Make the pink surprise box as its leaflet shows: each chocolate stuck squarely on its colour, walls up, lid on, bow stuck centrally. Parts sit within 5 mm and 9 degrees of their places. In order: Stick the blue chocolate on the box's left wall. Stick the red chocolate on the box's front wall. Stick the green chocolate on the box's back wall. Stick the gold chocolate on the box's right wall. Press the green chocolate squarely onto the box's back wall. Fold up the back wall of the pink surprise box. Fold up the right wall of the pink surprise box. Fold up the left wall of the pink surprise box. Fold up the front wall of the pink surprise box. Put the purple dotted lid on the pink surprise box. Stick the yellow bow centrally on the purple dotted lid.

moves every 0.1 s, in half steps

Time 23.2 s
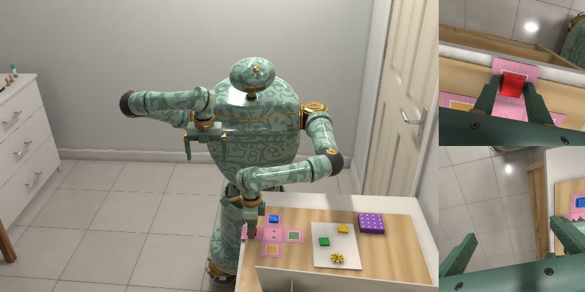C532 R476700543500600500599500490110e414660576 L510753509500600500516500599038e578703535

L500484502
L500476502500500500475
L500480502
hold
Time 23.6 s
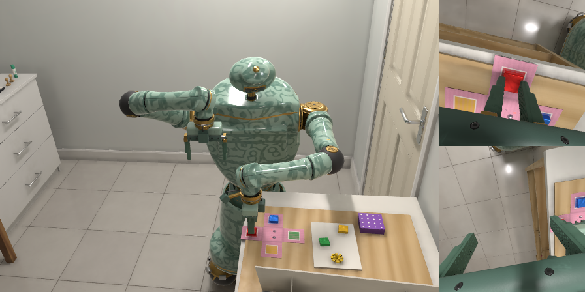C532 R476700543500600500599500490110e414660576 L510749509500600500516500599013e578700535

hold
hold
L500504500
L500510500
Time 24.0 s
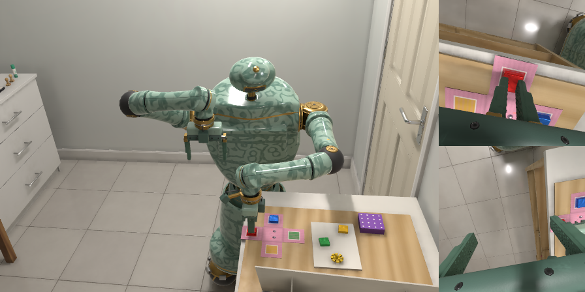C532 R476700543500600500599500490110e414660576 L510750509500600500516500599013e578701535

L502514502
L502514502
L502516502
hold
hold
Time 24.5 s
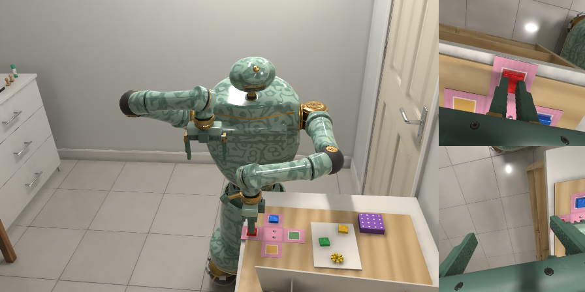C532 R476700543500600500599500490110e414660576 L510750509500600500516500599013e578701535

L500506500
L502492500
L508470499
L522448496500500500536e518474499
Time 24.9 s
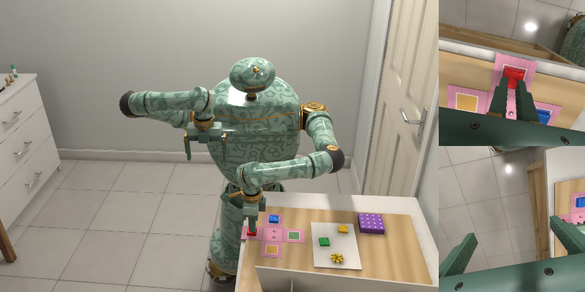C532 R476700543500600500599500490110e414660576 L511746509500600500516500599014e579699535

L557450486500498500500e548476502
L594464475e580482504
L615476469500498500500
L619482471500498500500
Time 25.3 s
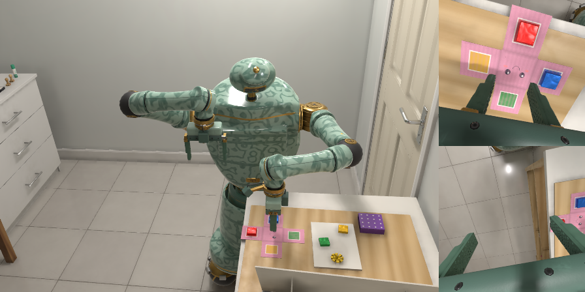C532 R476700543500600500599500490110e414660576 L531739504500600500515500599049e593695536

L619484469500496500500
L619484469
L619486469502498498500
L615486471500498498500
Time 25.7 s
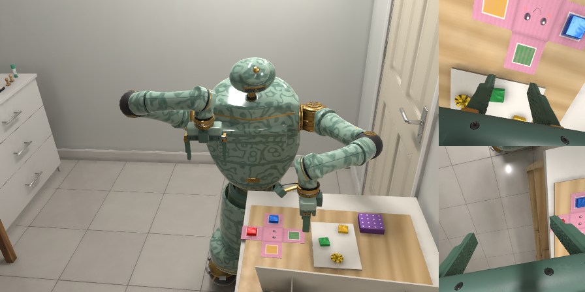C532 R476700543500600500599500490110e414660576 L552737498500600500513500599049e611692541

L596488476
L570490483500498500500
L537494491
hold
